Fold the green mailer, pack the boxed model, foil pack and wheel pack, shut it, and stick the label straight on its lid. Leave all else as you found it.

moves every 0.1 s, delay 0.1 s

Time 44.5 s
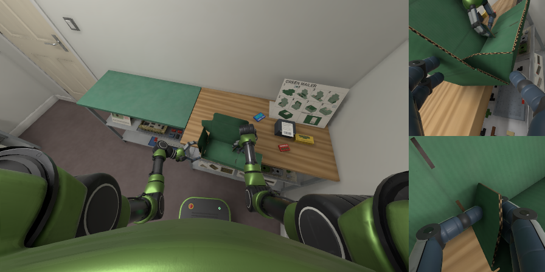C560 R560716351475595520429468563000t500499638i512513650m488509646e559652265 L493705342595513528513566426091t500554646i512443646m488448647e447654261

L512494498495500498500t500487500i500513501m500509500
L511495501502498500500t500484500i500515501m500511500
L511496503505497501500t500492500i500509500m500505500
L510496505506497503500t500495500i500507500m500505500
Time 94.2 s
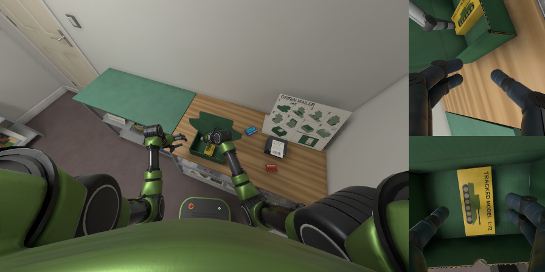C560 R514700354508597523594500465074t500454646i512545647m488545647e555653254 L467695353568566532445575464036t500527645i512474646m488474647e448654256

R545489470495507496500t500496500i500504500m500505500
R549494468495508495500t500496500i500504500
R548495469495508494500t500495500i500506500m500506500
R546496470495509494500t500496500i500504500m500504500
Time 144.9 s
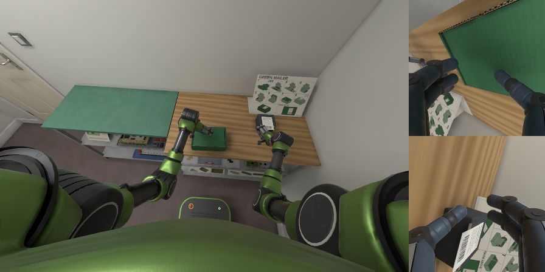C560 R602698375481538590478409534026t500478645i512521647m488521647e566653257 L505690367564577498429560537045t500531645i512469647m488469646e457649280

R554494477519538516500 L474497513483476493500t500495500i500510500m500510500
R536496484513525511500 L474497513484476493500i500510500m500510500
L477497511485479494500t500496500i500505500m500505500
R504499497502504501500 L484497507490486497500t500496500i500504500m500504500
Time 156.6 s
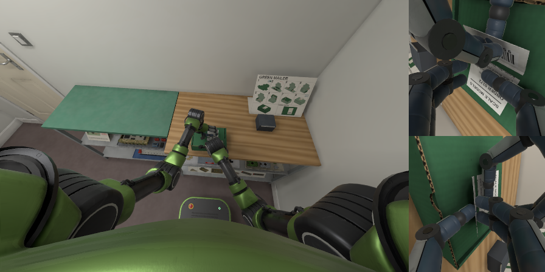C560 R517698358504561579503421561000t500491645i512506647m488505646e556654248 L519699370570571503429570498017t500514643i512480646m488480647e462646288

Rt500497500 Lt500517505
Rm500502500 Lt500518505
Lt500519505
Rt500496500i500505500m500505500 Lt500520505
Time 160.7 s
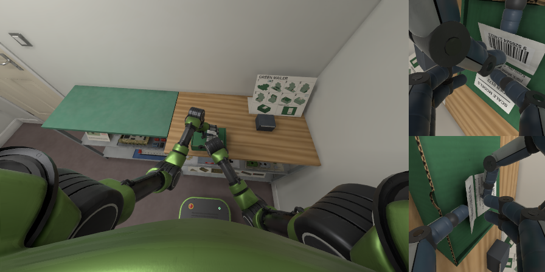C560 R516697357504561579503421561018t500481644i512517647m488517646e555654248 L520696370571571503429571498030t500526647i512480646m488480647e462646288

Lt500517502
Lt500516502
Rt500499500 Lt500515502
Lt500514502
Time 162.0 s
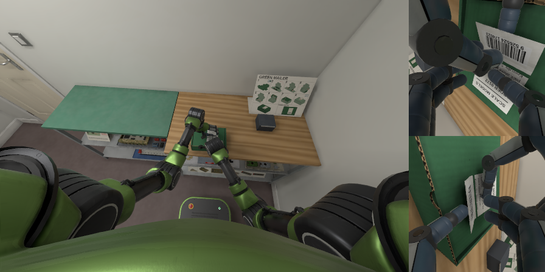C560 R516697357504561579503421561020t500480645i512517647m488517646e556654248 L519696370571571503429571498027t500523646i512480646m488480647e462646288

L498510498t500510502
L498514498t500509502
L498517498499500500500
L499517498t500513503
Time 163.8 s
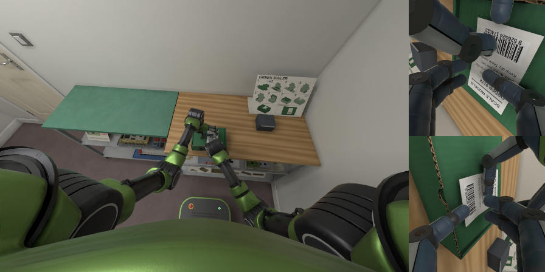C560 R516696354504561579503421561018t500482645i512517647m488517646e557654246 L519698371570571504429570498019t500516644i512480646m488480647e462646289

R500500495499499500500 Lt500536504
R500500494 Lt500536504
R500500494 Lt500537504
R500500494
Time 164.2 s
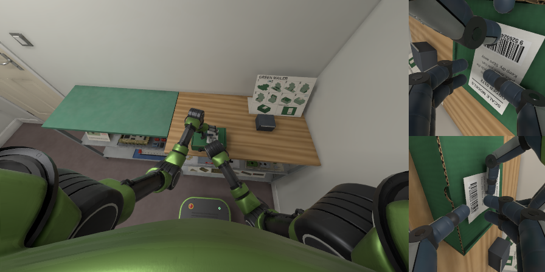C560 R516696352503562579502421562018t500482645i512517647m488517646e558654245 L519698371570571504429570498020t500517644i512480646m488480647e462646289

R500500495
R500500496
R500500497
hold
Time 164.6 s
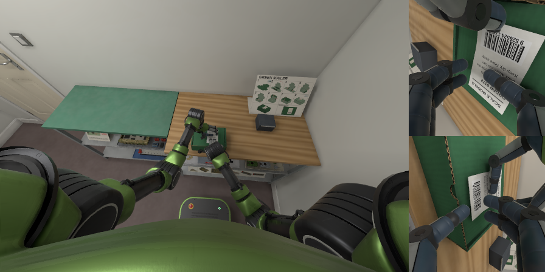C560 R516696350503562579502421562018t500482645i512517647m488517646e559654244 L519698371570571504429570498020t500517644i512480646m488480647e462646289

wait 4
R501501502
hold
hold
R501501502
hold
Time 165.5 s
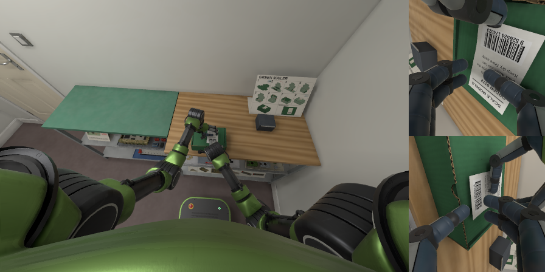C560 R516696349503562579502421562018t500482645i512517647m488517646e559654243 L519698371570571504429570498020t500517644i512480646m488480647e462646289

hold
R500500500t500498500i500501500m500502500 L501513498
R499497495502501500500 L501503498
R498493488504501500500t500497500i500503500m500503500 L501492495
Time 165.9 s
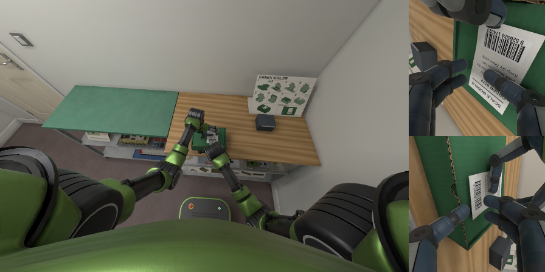C560 R516696349503562579502421562018t500482645i512517647m488517646e559654243 L519698371570571504429570498020t500517644i512480646m488480647e462646289

R497490483505501500500 L499491483t500535503
R500488482505500500500t500496500i500505500m500505500 L495495469499501500500
R516486489502493500500 L494503464t500522500
R536484498498485500500 L496509468t500516500
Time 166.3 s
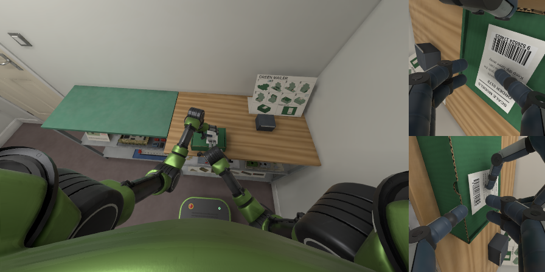C560 R515692343504558582503418558026t500478645i512521647m488521646e562654236 L518694365570571503429570498039t500536648i512480646m488480647e460648281

R551483507496478500500 L498515479t500511500
R557483511497476501500 L500520488t500508500
R559484512500475502500 L500521493t500506501
R558484512503474502500 L502519494t500507501
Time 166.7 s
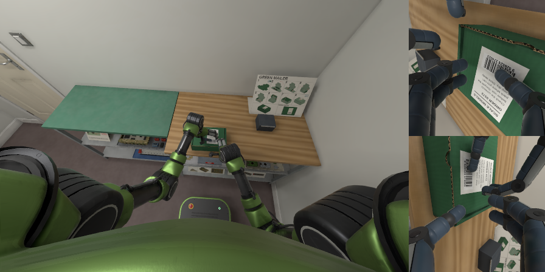C560 R529687345487560579491420560030t500476645i512523647m488523646e562653232 L518695360570571504429570499034t500531647i512480646m488480647e459650279

R558484511506474502500 L503516495t500510503
R556485511508475501500 Lt500512503
R540489507507483500500 Lt500514504
R522495503 L504508496
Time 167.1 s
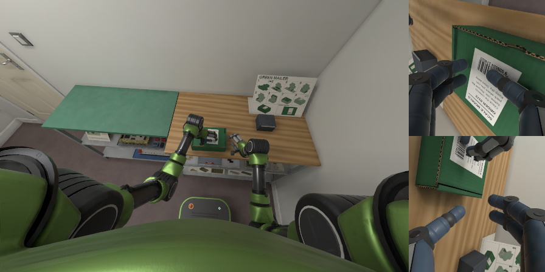C560 R551681350459555573475416548030t500476645i512523647m488523646e557654235 L517698360570572503428570499023t500520644i512480646m488480647e459650278

L504500496
L504490496
R500500500500500500500 L503482496
L498478497499499498500t500515502i500497500m500497500
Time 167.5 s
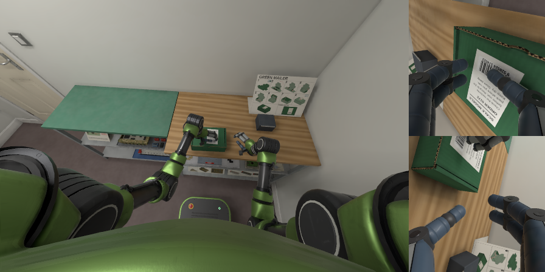C560 R554680350456553572472415545030t500476645i512523647m488523646e556654235 L518696359570572503428570498027t500524647i512480646m488480647e459650278

L480479496501490497500
L460483494502481495500t500494498
L446487492503474494500t500488497
L440488491503472493500t500488497
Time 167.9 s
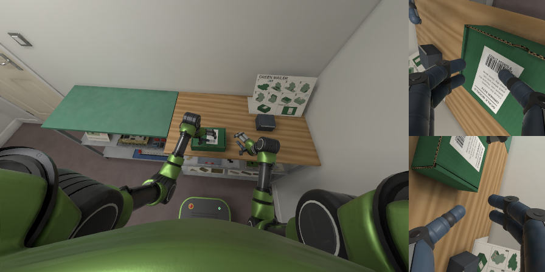C560 R553680349456553572472415545030t500476645i512523647m488523646e556654234 L510689357571569513432572490040t500534648i512477646m488477647e453652269

L440489491504471493500t500493498
L440490492504471493500
L441490492504471493500
L441490492504471493500t500499500
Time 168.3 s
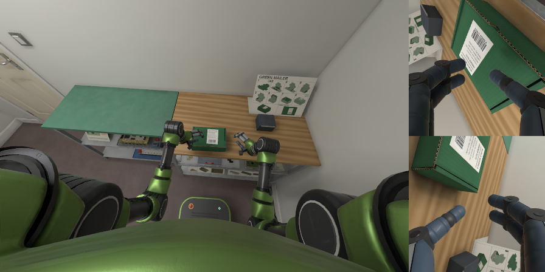C560 R553680350456553572472415545030t500476645i512523647m488523646e556654235 L492686356569563536443578473031t500525645i512477646m488477647e449654257

L442490492504471493500
L445490493504472493500
L461493495503480495500
L480496497
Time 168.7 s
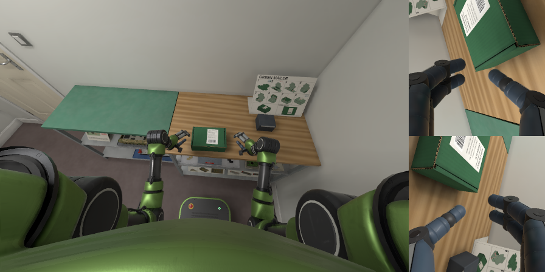C560 R553680350456553572472415545030t500476645i512523647m488523646e556654235 L470682355555554563464584460030t500524645i512477646m488477647e449654241

hold
L499500499
hold
hold
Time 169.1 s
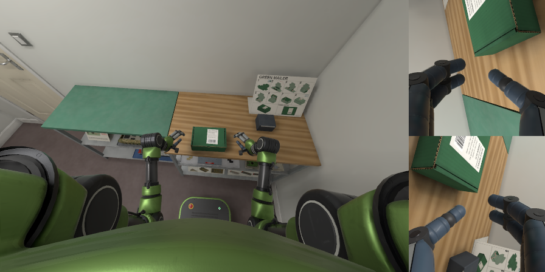C560 R553680350456553572472415545030t500476645i512523647m488523646e556654235 L466681354553553566467585458030t500524645i512477646m488477647e449653240

hold
hold
R499499497
R499499497
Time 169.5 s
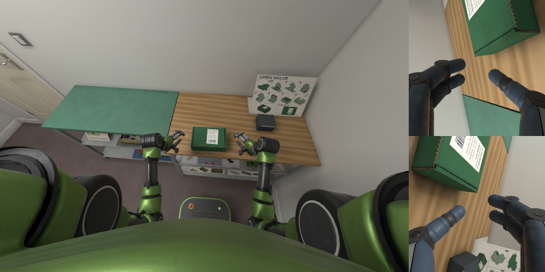C560 R553680350456553572472415545030t500476645i512523647m488523646e556654235 L466681354553553566467585458030t500524645i512477646m488477647e449653240

hold
hold
hold
R500499499 L520503502499509503500t500497500i500503500m500503500
L540507504497519505500t500495499i500503499m500504499
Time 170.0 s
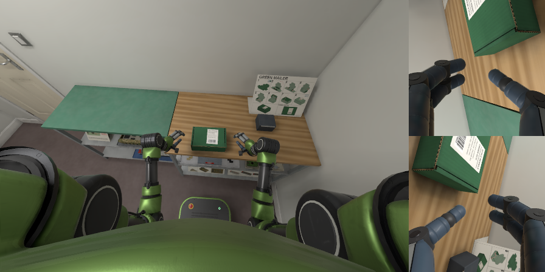C560 R553680349456553572472415545030t500476645i512523647m488523646e556654234 L467681354553553566467585458030t500524645i512477646m488477647e449654241

L556510507496527507500t500498500i500503500m500503500
L560510507496529507500t500495499i500504499m500505499
L560510507496529507500t500500501i500501501m500500501
L561510507496529506500m500499500
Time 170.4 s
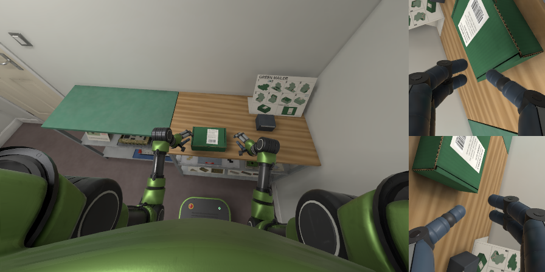C560 R553680349456553572472415545030t500476645i512523647m488523646e556654234 L482684356564559549451580466023t500520645i512480646m488481646e448654250

L561510507496529506500t500502501i500499501
L561509507497530506500m500499500
L561509507497530507500
L558510507497528506500
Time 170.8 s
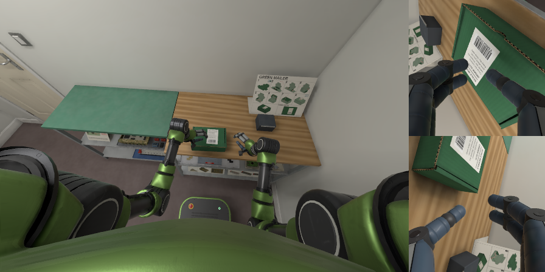C560 R553680349456553572472415545030t500476645i512523647m488523646e556654234 L503688358571566523436575482024t500521646i512480647m488480647e452653266

L541516504498519505500
L521521501499510502500
L505524499
L499521498
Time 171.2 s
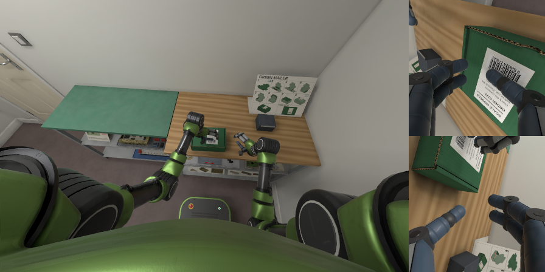C560 R553680349456553572472415545030t500476645i512523647m488523646e556654233 L519694359570571503429570497024t500521646i512480647m488480647e459649278

L498517499
L499513499
Lt500506502
L502508499t500510503
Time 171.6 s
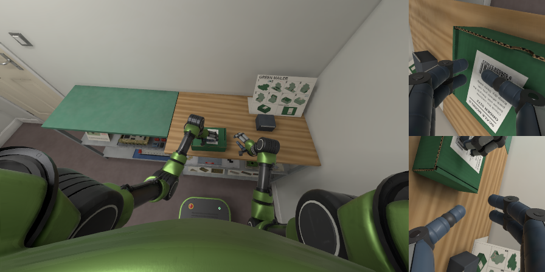C560 R553680349456553572472415545030t500476645i512523647m488523646e557654235 L519699360571571502429571498015t500512642i512480647m488480647e460649279

Lt500513504
Lt500516505
Lt500518506
Lt500520506
Lt500522506
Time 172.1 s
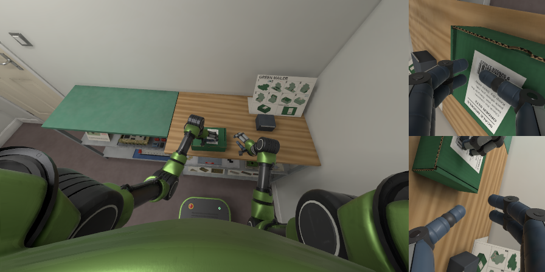C560 R553680349456553572472415545030t500476645i512523647m488523646e556654235 L519700360570571502429570498015t500512642i512480647m488480647e460649279

Lt500524506
L501507499499500500500t500525507
R500500500 Lt500527507
Lt500528506
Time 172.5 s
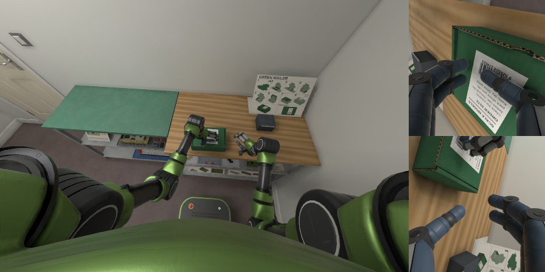C560 R553680350456553572472415545030t500476645i512523647m488523646e556654235 L519699360570571502429570498017t500514643i512480647m488480647e460649280

Lt500529506
L500503498t500530505
L500492498t500531505
L500483498t500531505
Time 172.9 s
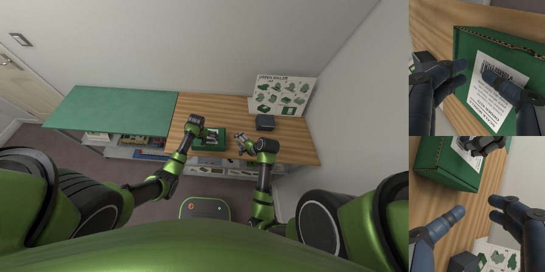C560 R553680349456553572472415545030t500476645i512523647m488523646e556654235 L519698360570571502429570498021t500518645i512480647m488480647e460649280

L498478498t500528503
L487478497500494499500t500524501i500497500m500497500
L468482494502485496500t500514499
L450485492503477494500t500494499
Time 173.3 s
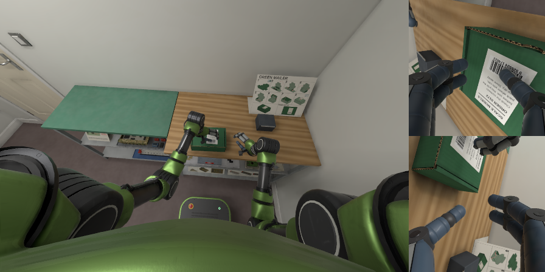C560 R553680349456553572472415545030t500476645i512523647m488523646e556654234 L517691359570571504429571496051t500547649i512479647m488479647e457650276

L441487490504473493500t500480498m500499500
L439488491504471493500t500478498
L440489491504471493500t500485498
L440490492503471493500t500492498
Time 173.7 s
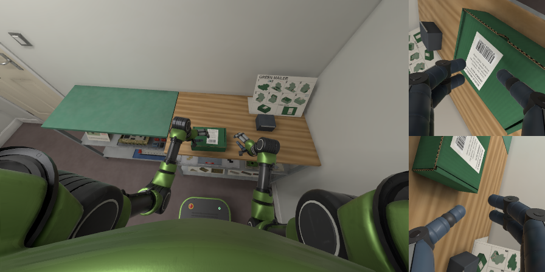C560 R553680349456553572472415545030t500476645i512523647m488523646e556654234 L498687357570565530439576478035t500529647i512477647m488477647e450654260

L440490492503471493500
L440489492504470493500
L441489491504471493500
L452491492504476494500
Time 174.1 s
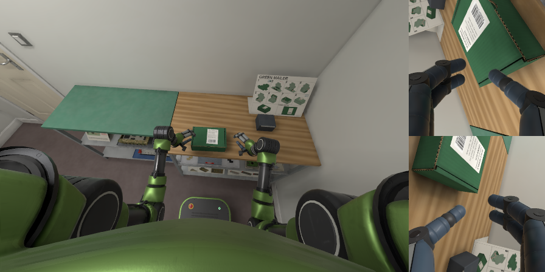C560 R553680349456553572472415545030t500476645i512523647m488523646e556654234 L480684356562558552454581464030t500524645i512477647m488477647e448654249

L470495495502485497500
hold
hold
L500500499
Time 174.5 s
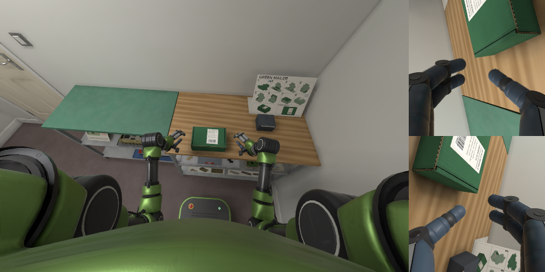C560 R553680349456553572472415545030t500476645i512523647m488523646e556654234 L467681355552553566467585458030t500524645i512477647m488477647e449654241

hold
hold
hold
hold
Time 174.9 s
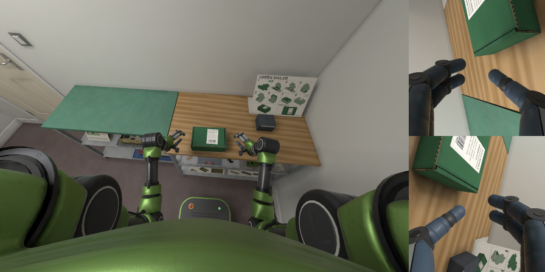C560 R553680349456553572472415545030t500476645i512523647m488523646e556654234 L467681355552554566467584458030t500524645i512477647m488477647e449654240

hold
hold
hold
hold
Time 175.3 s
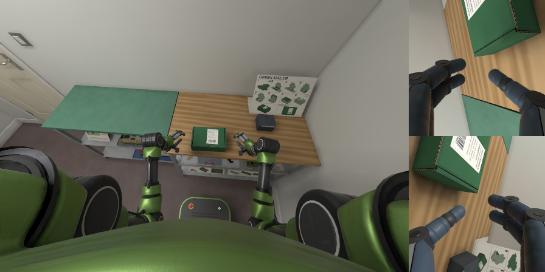C560 R553680349456553572472415545030t500476645i512523647m488523646e556654234 L467681355552554566467584458030t500524645i512477647m488477647e449654241

hold
hold
hold
hold
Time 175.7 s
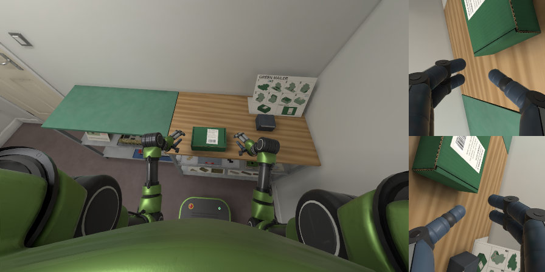C560 R553680349456553572472415545030t500476645i512523647m488523646e556654234 L467681355552554566467584458030t500524645i512477647m488477647e449654241

done
